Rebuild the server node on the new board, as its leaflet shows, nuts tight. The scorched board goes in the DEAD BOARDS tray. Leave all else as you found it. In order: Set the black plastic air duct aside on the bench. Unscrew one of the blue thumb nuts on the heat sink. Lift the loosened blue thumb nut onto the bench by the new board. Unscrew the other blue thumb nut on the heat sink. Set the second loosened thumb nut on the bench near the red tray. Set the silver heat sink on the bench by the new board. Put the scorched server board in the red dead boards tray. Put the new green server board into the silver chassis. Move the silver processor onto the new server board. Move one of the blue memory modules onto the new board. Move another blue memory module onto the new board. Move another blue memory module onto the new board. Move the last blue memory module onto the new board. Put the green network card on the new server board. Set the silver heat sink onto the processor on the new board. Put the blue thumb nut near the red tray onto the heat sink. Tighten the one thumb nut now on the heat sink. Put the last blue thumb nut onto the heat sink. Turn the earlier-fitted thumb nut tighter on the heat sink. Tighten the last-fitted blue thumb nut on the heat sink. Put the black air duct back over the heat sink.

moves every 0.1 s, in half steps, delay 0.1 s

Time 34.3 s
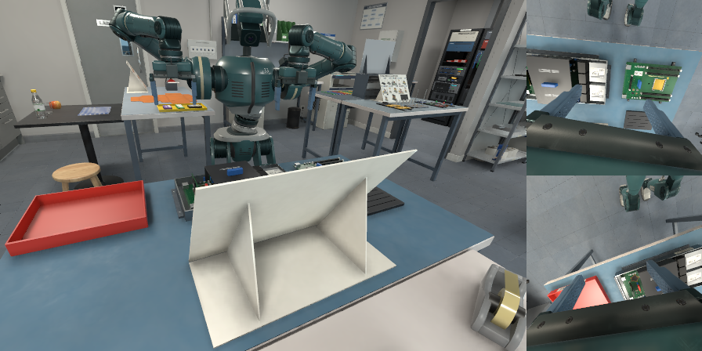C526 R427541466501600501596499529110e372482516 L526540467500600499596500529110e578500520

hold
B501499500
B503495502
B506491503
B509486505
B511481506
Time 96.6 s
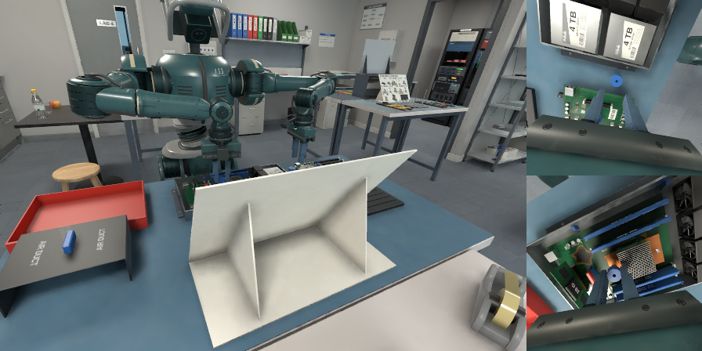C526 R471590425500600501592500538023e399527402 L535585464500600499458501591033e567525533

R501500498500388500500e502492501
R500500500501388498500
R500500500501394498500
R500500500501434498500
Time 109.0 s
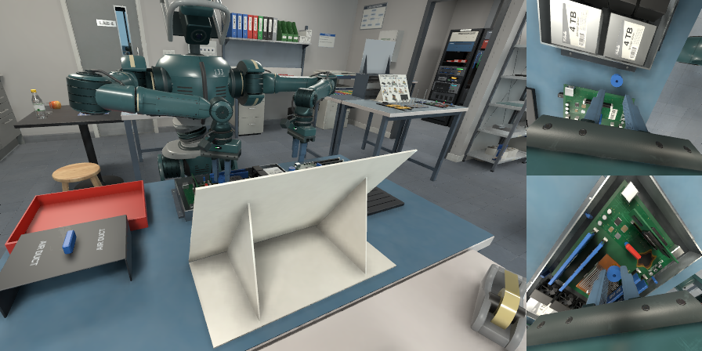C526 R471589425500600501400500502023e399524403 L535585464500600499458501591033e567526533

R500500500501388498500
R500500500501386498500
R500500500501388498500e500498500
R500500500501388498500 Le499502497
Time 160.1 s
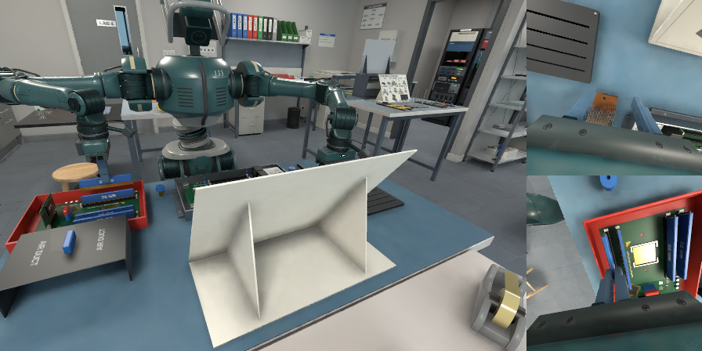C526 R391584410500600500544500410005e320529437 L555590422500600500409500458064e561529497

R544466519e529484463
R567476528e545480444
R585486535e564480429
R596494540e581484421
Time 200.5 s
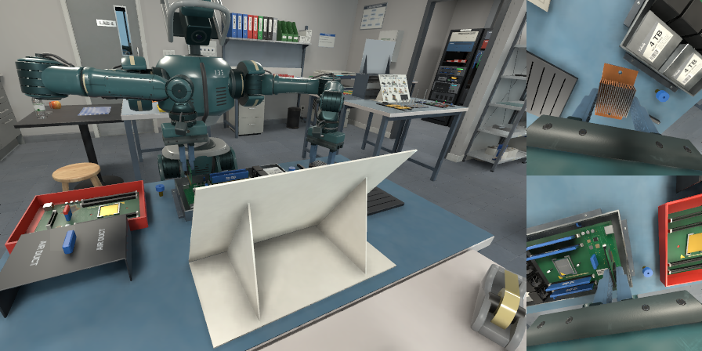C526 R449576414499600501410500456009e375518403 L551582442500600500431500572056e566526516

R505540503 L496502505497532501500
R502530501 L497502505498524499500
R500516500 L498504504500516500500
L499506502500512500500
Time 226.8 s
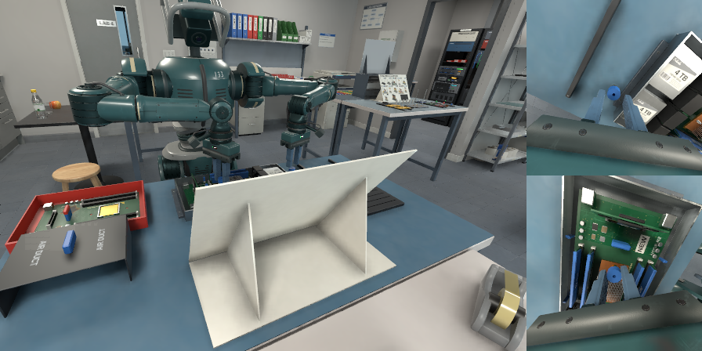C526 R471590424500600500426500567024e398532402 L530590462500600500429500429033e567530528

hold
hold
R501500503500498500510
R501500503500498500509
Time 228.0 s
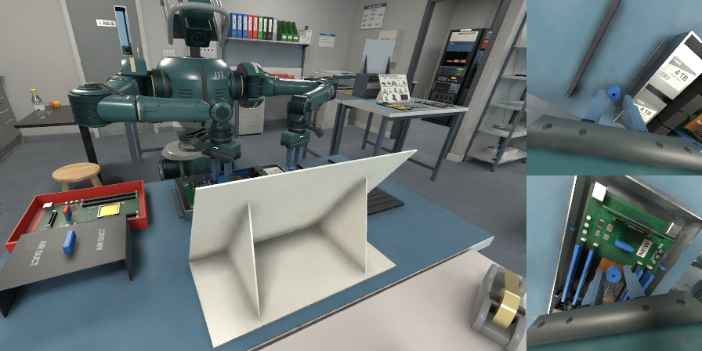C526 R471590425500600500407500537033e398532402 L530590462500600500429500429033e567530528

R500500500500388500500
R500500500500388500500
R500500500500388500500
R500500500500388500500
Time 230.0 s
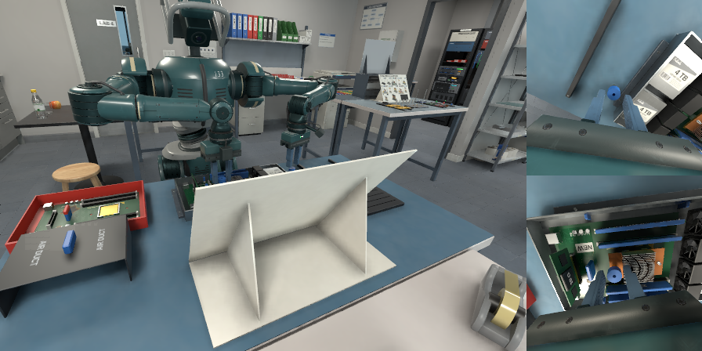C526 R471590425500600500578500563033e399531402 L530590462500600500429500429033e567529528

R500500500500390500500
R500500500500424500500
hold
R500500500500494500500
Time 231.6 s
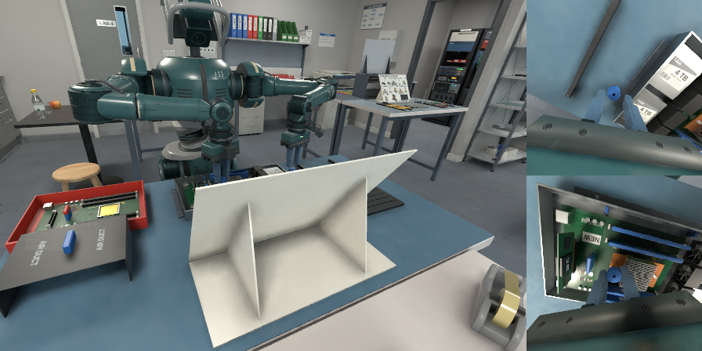C526 R471590425500600500568500573024e399530402 L530590462500600500429500429033e567530528

R500500500500612500500
R500500500500612500500
R500500500500614500500
R500500500500614500500
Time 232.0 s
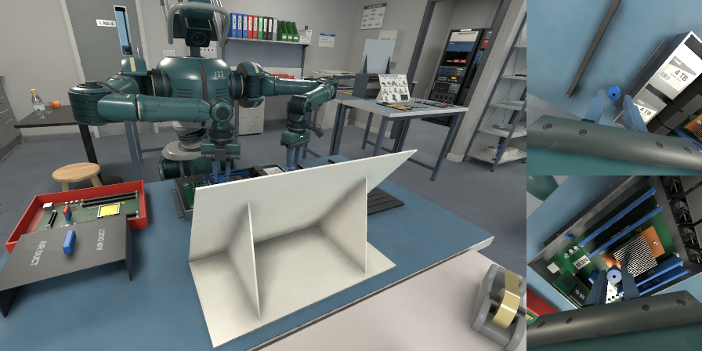C526 R471590425500600500600500499024e399531402 L530590462500600500429500429033e567530528

R500500500500612500500
R500500500500612500500
R498500499500614500500e498492499
R498500499500612500500
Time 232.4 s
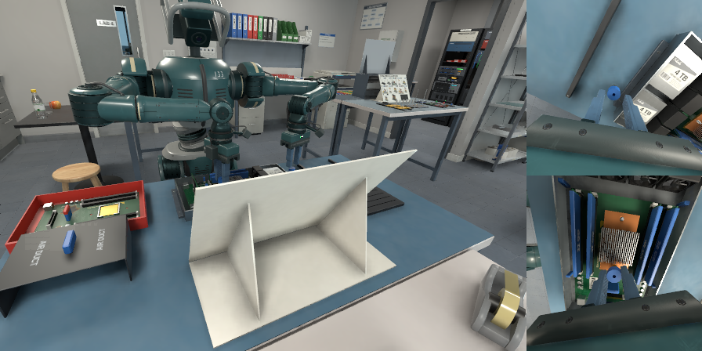C526 R471590425500600500566500425024e399532402 L530590462500600500429500429033e567530528

R497500501500612500500
R497500501499612502500
R497500501499612502500
R497500501500614500500
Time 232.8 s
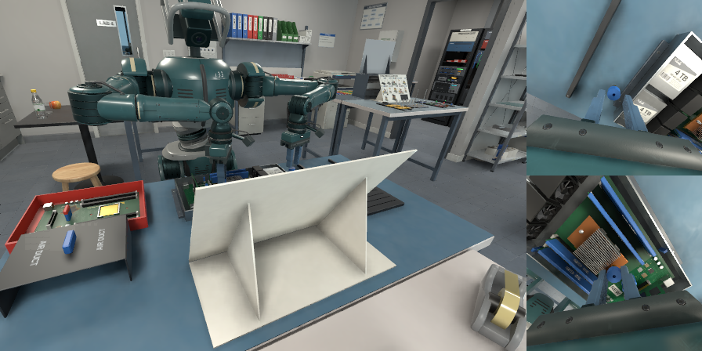C526 R471590425500600500488500401024e398531402 L531590462500600500429500429033e567530528

R497500501500612500500
R499500502499612502500
R499500502499612502500
R499500502500612500500
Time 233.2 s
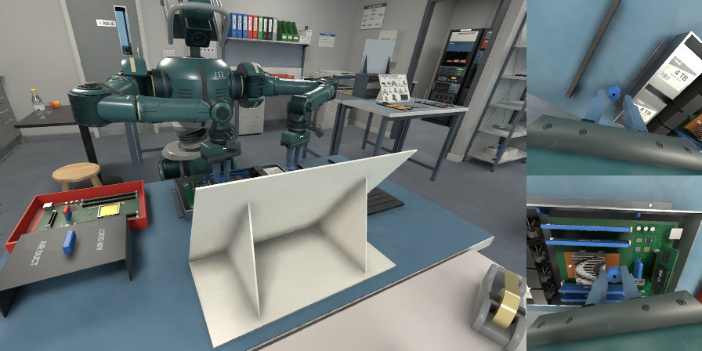C526 R471590424500600500425500434024e398532402 L531590462500600500429500429033e567530528

R499500502500612500500
R499500502500612500500
R499500502500612500500e498494499
R499500502500612500500
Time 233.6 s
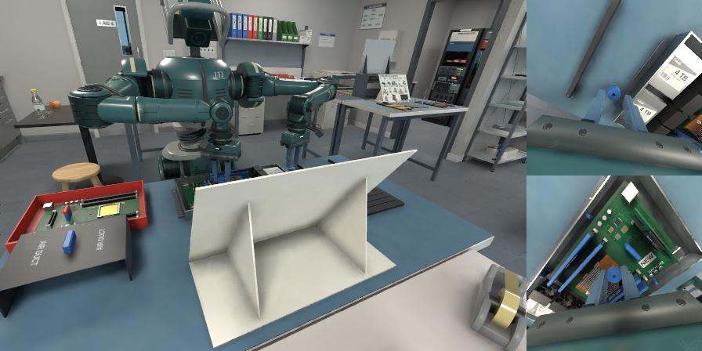C526 R471590424500600500403500522024e398532402 L530590462500600500429500429033e567530528

R499500502500608500500
R499500502500574500500
R499500502500532500500
hold
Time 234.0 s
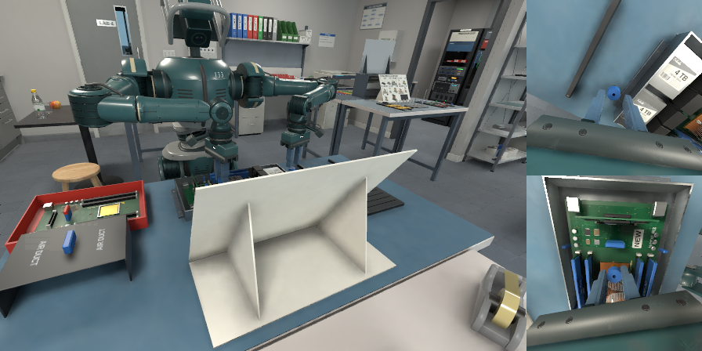C526 R471590425500600500435500576024e398532402 L530590462500600500429500429033e567530528

hold
R499500502500498500510
R499500502500498500509
hold
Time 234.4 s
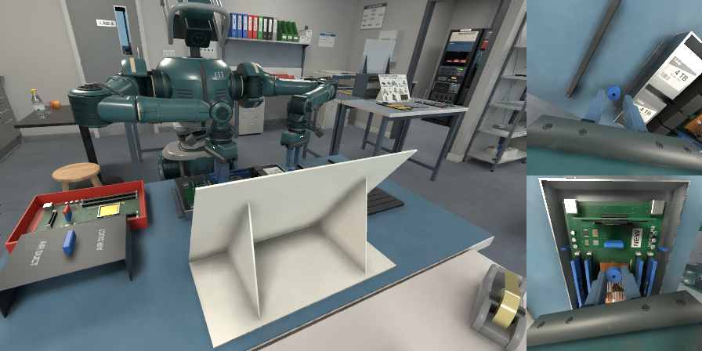C526 R471590425500600500436500577030e398532402 L530590462500600500429500429033e567530528

hold
R501500498500496500500
R500500500500462500500 L500504500
R500500500500418500500 L502508501
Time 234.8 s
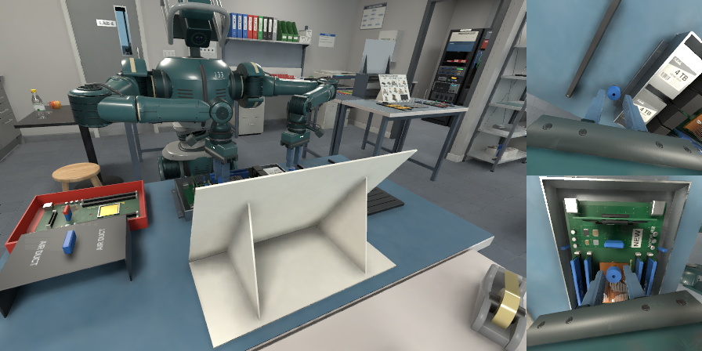C526 R471590425500600500433500574033e398532402 L530590462500600500429500429033e567530528

R500500500500394500500 L502516501
R500500500500388500500 L500520500
R500500500500388500500 L500520500
R500500500500388500500 L499514502
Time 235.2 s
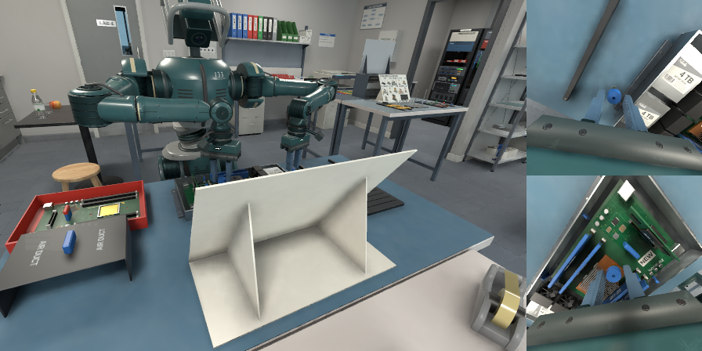C526 R471590425500600500400500506033e398532402 L531594462500600500429500429033e567531528

R500500500500388500500 L500508500
R500500500500388500500
R500500500500386500500
R500500500500388500500
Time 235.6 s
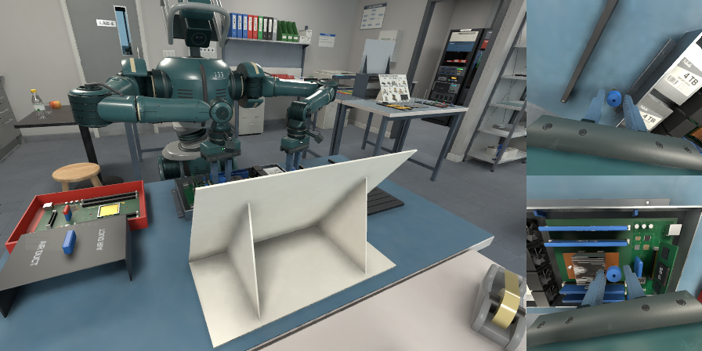C526 R471590425500600500429500430033e398532402 L531595462500600500429500429033e567531527

R500498500500388500500
R500498500500388500500
R500500500500388500500
R500500500500388500500e500494500
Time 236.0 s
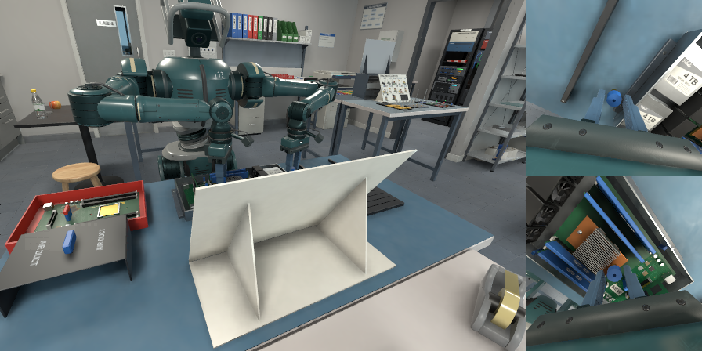C526 R471590425500600500494500400033e398532402 L531595462500600500429500429033e567531527

R500500500500388500500
R502500501500388500500
R502500501502386501500
R501500498502388501500
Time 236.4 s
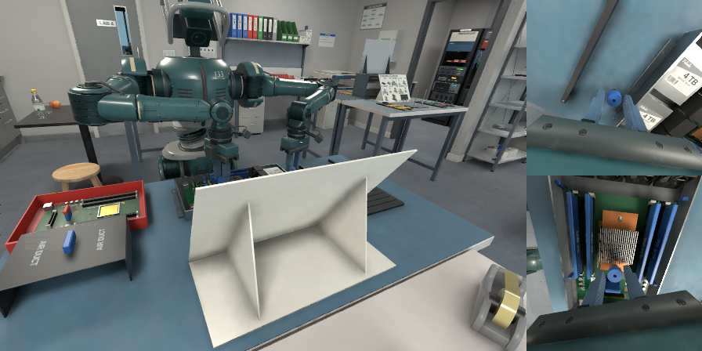C526 R471590425500600500570500429033e398531402 L531595462500600500429500429033e567531527

R501500498500390500500
R500500500500388500500
R500500500500386500500
R500500500500388500500
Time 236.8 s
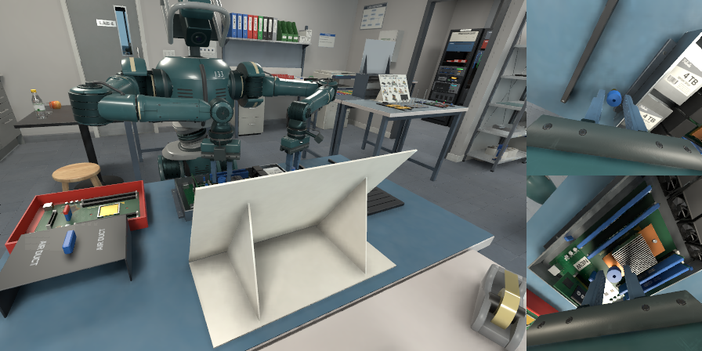C526 R471590425500600500599500515033e399531402 L531595462500600500429500429033e567531527

R500500500500388500500
R500500500500388500500
R500500500500388500500
R500500500500392500500
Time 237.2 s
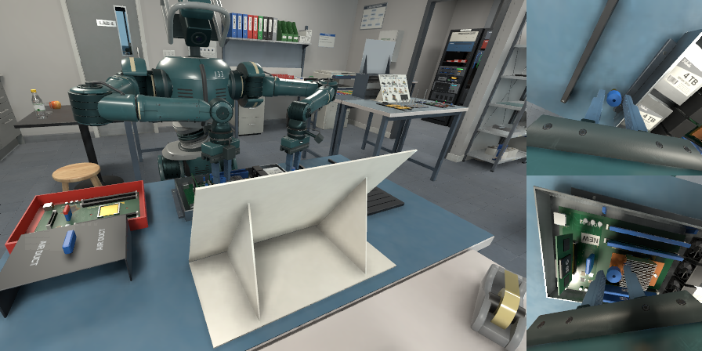C526 R471590425500600500555500584033e399531402 L531595462500600500429500429033e567531527

R500500500502426501500
R500500500500470500500
R500500500500494500500
hold
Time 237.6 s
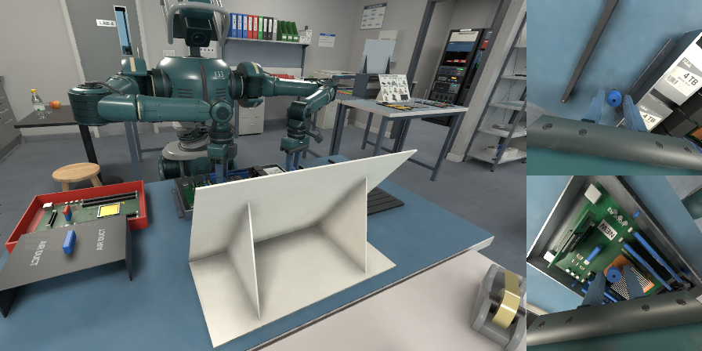C526 R471590425500600500514500599033e399531402 L531595462500600500429500429033e567531527

R500500500500500500485 L500500500500500500486
hold
hold
hold
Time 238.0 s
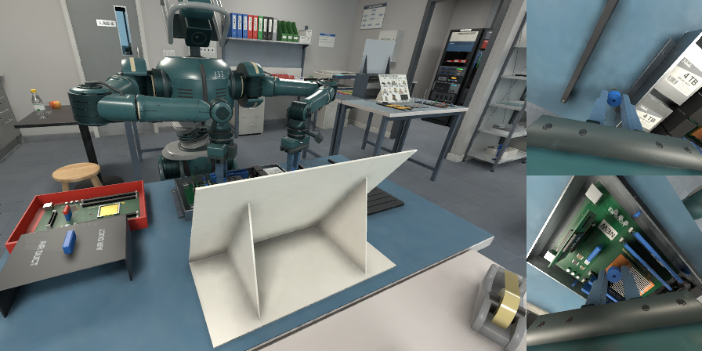C526 R471590425500600500514500599025e398531402 L531595462500600500429500429023e567531527

R500500500500504500500
R500500500500538500493e503492499 L500490500500500500494
R500500500500582500504 L500478500
R500500500500606500500 L500468500500496500500
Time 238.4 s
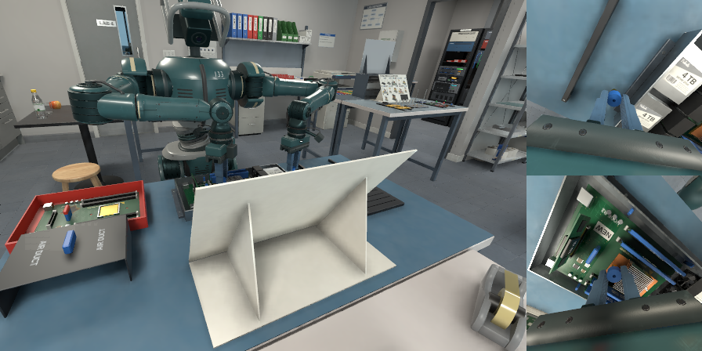C526 R471590425500600500533500594024e399530402 L531594462500600500429500429023e567531527

R500500500500610500500 L500462500500490500500
R500500500500612500500 L502468501500480500500
R500500500500614500500 L504480502500470500500
R500500500500612500500 L504488502500466500500
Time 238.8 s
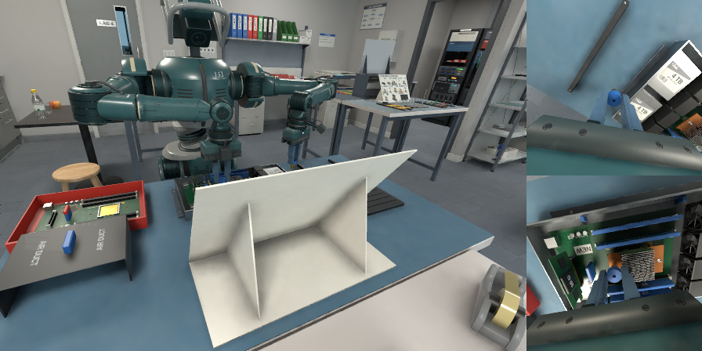C526 R471590425500600500592500540024e399531402 L531587462500600500437500422023e567529528

R500500500500612500500 L505490503500464500500
R500500500500612500500 L507492503500464500500
R500500500500614500500e498494499 L509494504500464500500
R500500500500612500500 L509494504501464498500
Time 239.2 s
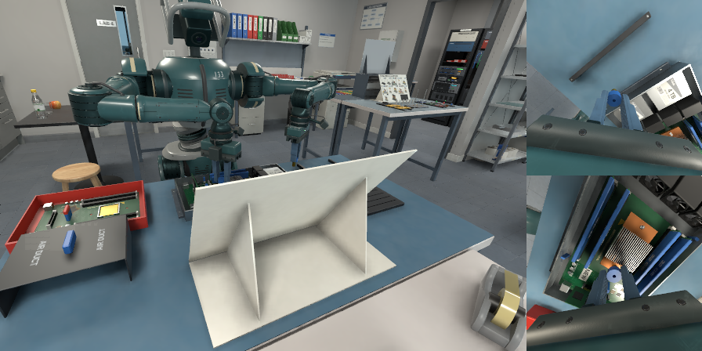C526 R471590425500600500591500458024e399531402 L532585463500600499461499408023e567529530

R499500502500612500500 L510494503501466498500
R499500502500612500500 L510496503500470500500
R499500502500612500500 L507498503500474500500
R499500502500612500500 L505502504498482499500
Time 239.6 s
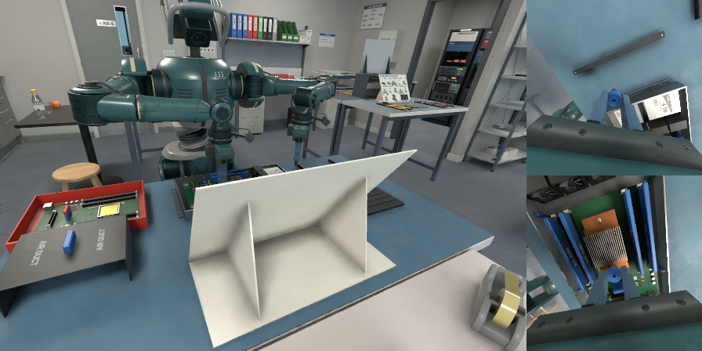C526 R471590425500600500529500404024e398531402 L534584464500600499484499401023e567529532

R499500502500612500500 L504506502498488499500
R499500502500612500500 L502504501500494500500
R499500502500612500500
R499500502499612502500
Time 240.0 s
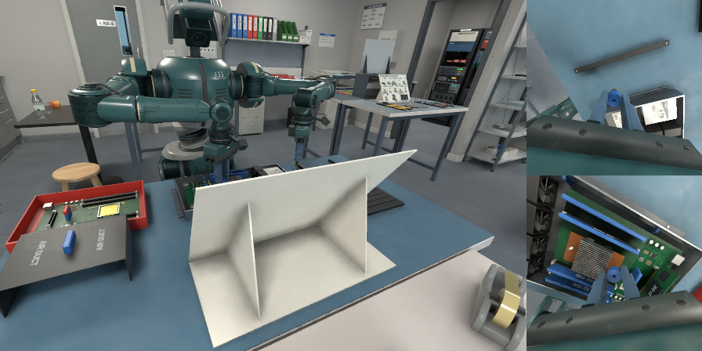C526 R471590425500600500449500414024e398532402 L535584464501600499492499400023e567529533

R499500502499614502500e503494499
R499500502500612500500 Le499492502
R499500502500612500500
R499500502500612500500
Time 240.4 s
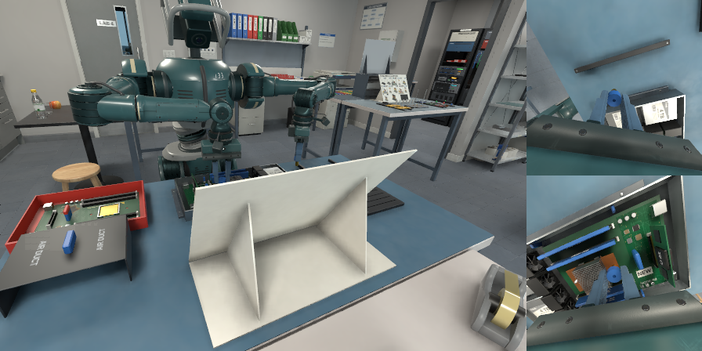C526 R471590425500600500402500481024e398531402 L535584464500600499492499400023e567529533

R499500502500612500500
R499500502500612500500
R499500502500610500500
R499500502500576500500
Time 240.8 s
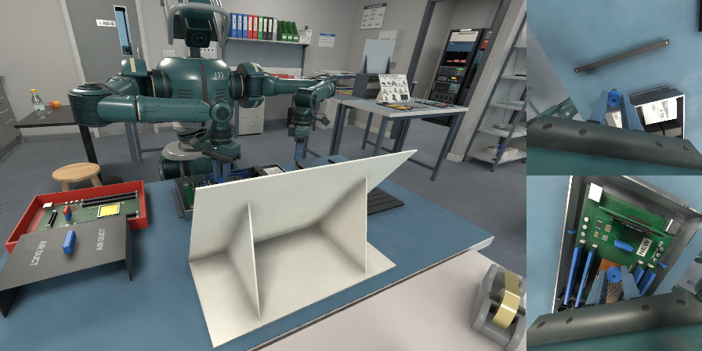C526 R471590425500600500420500559024e398532402 L535584464501600499492499400023e567528533

R499500502500532500500
hold
hold
R499500502500498500510
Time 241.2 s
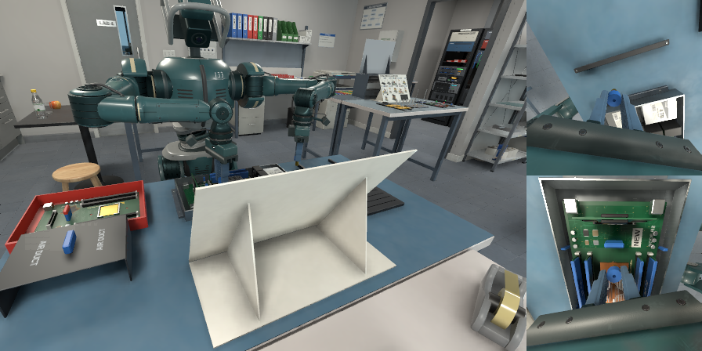C526 R471590425500600500436500577024e398532402 L535584464501600499492499400023e567528533

R499500502500498500509
R500500500
hold
R500500500500498500500
R500500500500462500500
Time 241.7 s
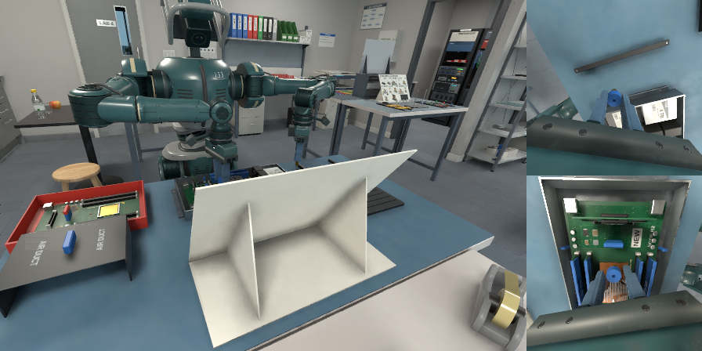C526 R471590425500600500436500577033e398532402 L535584464501600499492499400023e567528533

R500500500500418500500
R500500500500394500500
R500500500500390500500
R500500500500388500500
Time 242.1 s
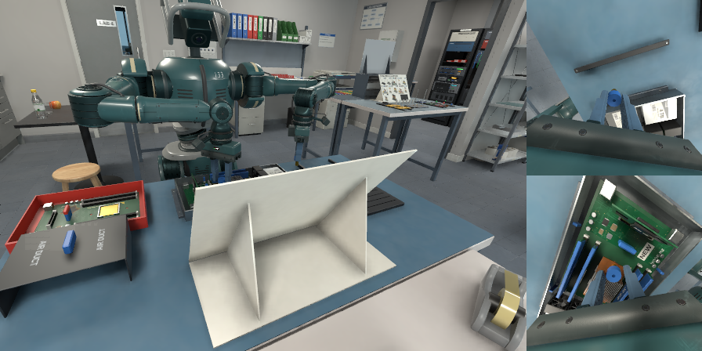C526 R471590425500600500404500526033e398532402 L535584464501600499492499400023e567528533

R500500500500388500500
R500500500500388500500
R500500500500388500500
R500500500500388500500
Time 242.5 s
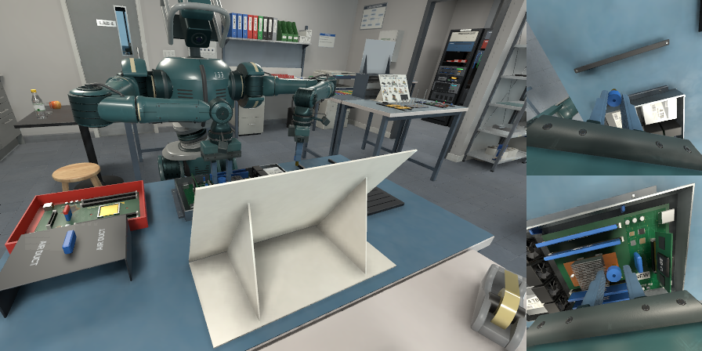C526 R471590425500600500416500446033e398532402 L535584464501600499492499400023e567528533

R500500500500388500500
R500500500500388500500
R500500500500388500500
R500500500500388500500e500494500
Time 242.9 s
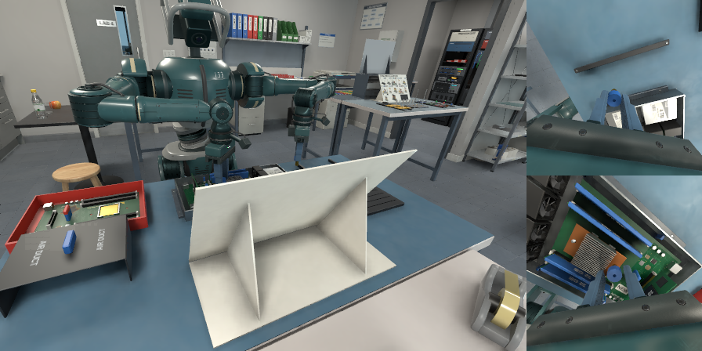C526 R471590425500600500483500401033e398532402 L535584464501600499492499400023e567528533

R500500500500386500500
R500500500500388500500
R500500500500390500500
R500500500500388500500
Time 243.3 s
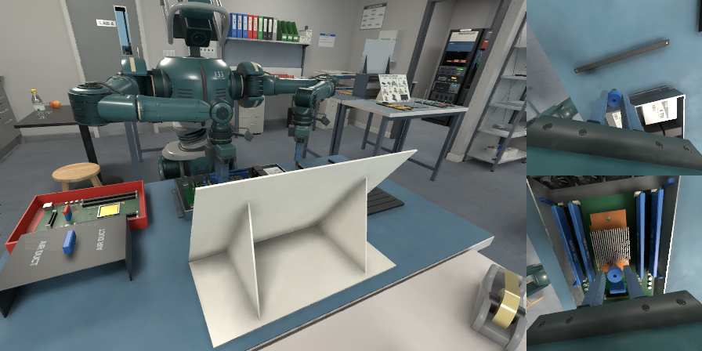C526 R471590425500600500562500422033e399531402 L535584464501600499492499400023e567528533

R501498498502388501500
R500498500502388501500
R500500500500388500500
R500500500500386500500
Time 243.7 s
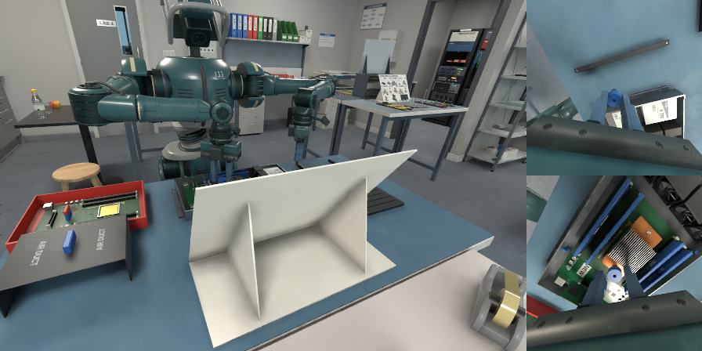C526 R471590425500600500600500493033e399531402 L535584464501600499492499400023e567528533

R500500500500388500500
R500500500500388500500
R500500500500388500500
R500500500500388500500
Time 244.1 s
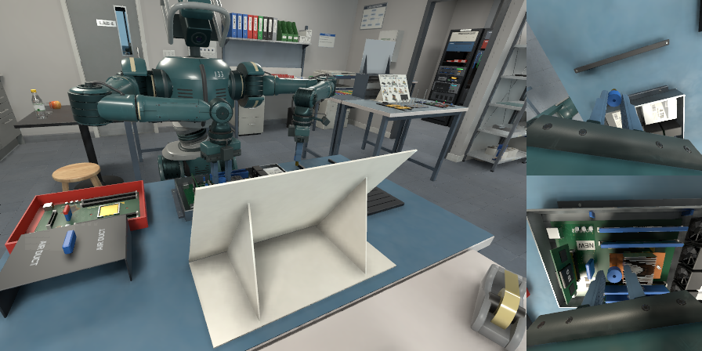C526 R471590425500600500579500562033e398531402 L535584464501600499492499400023e567528533

R500500500500392500500e498494499
R500500500500424500500
hold
hold
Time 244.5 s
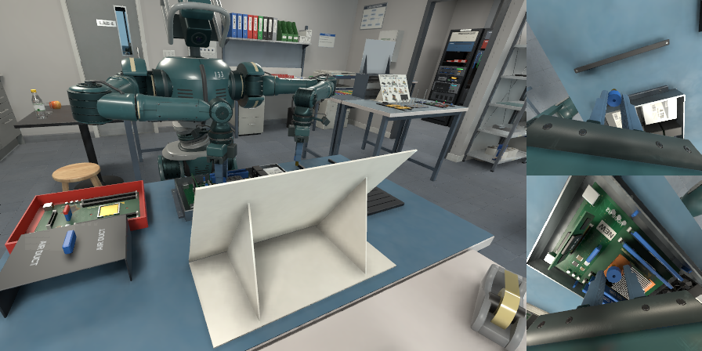C526 R471590425500600500517500599033e398530402 L535584464501600499492499400023e567528533

R500500500500500500500
hold
R500500500500500500483
hold
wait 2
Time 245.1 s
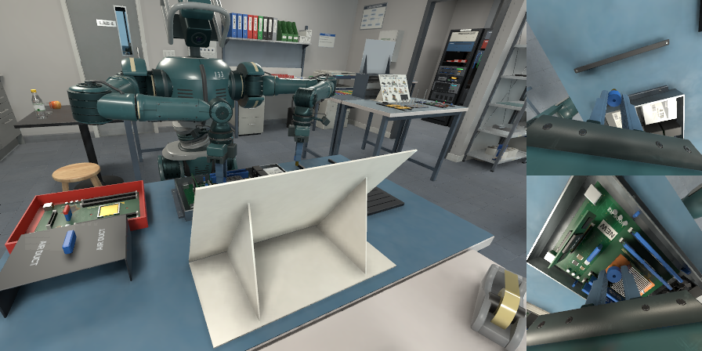C526 R471590425500600500515500599025e398530402 L535584464501600499492499400023e567528533

R500500500502504501500
R500500500502538501500
R500500500500582500490
R500500500500606500500
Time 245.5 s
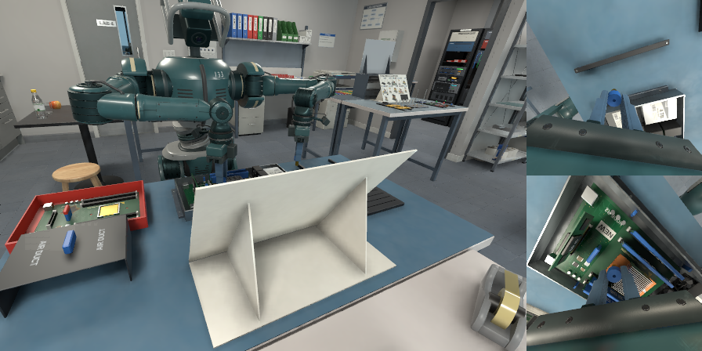C526 R471590425500600500526500597024e398530402 L535584464501600499492499400023e567528533

R500500500500610500500
R500500500500612500500
R500500500500612500500e498496499
R500500500500612500500
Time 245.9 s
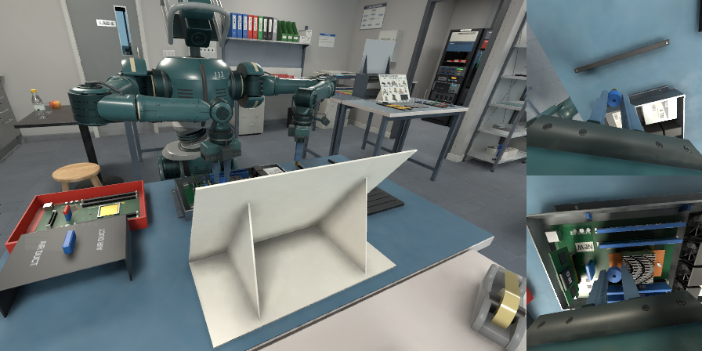C526 R471590425500600500588500548024e398531402 L535584464501600499492499400023e567528533

R500500500500612500500
R500500500500612500500 L500500500
R500500500500612500500
R498500499500612500500
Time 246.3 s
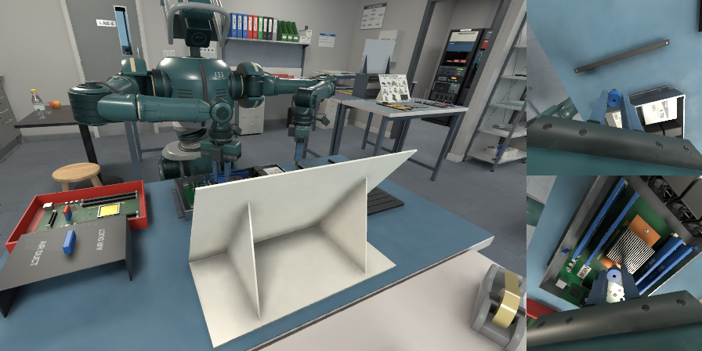C526 R471590425500600500595500468024e399531402 L535584464501600499492499400023e567528533

R498500499500612500500
R498500499500612500500
R497500501500614500500e500496500
R497500501500612500500
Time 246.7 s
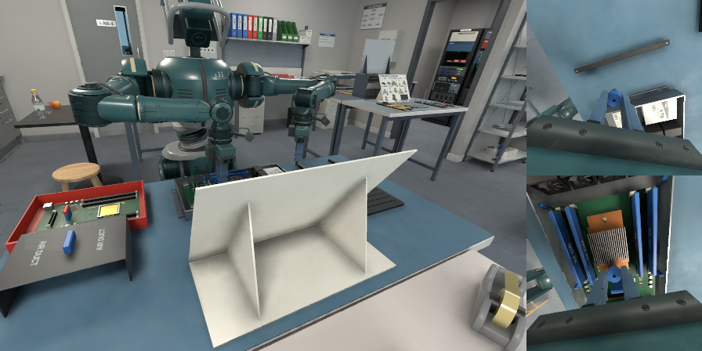C526 R471590425500600500539500408024e398532402 L535584464501600499492499400023e567528533

R497500501500610500500
R497500501499612502500
R497500501499612502500
R499500502500612500500
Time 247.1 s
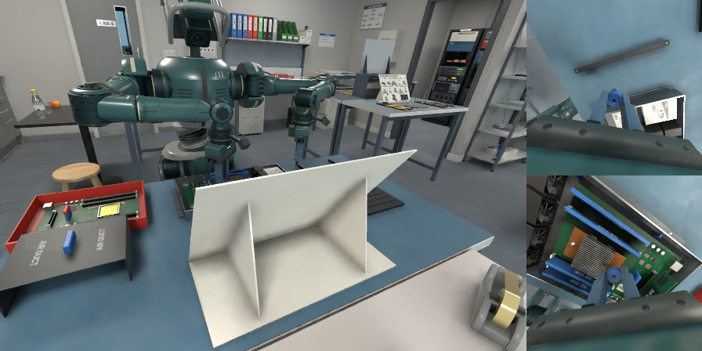C526 R471590425500600500458500409024e398532402 L535585464501600499492499400023e567528533

R499500502500612500500
R499500502500612500500e500498500
R499500502500612500500
R499500502500590500500
